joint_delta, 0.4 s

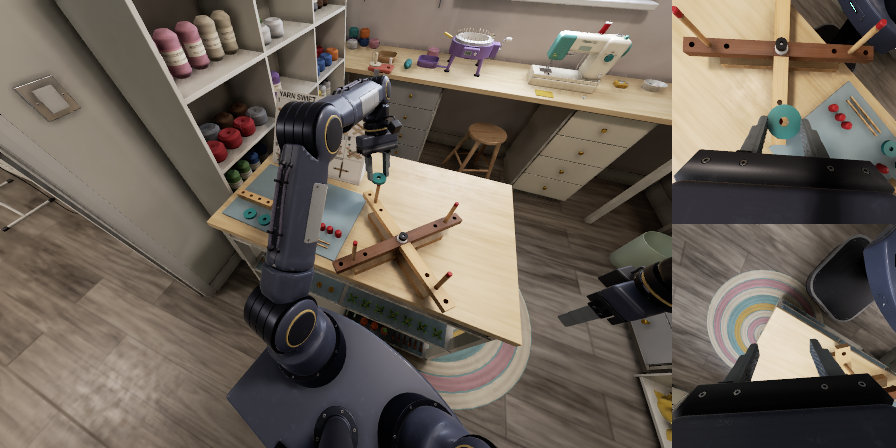R joints -3 8 2 99 -21 75 -40, 406 -261 232, 0 0 -100, -77 64 0, 70. L joints 1 41 -13 55 7 97 48, 538 267 203, -22 -34 -91, -85 53 1, 43. Torso joints 469. Base. Head 37 54. Camera 32 44 674, 47 36 -81, 61 -80 0

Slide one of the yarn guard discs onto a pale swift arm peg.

L498502501500506494510490 B500500500
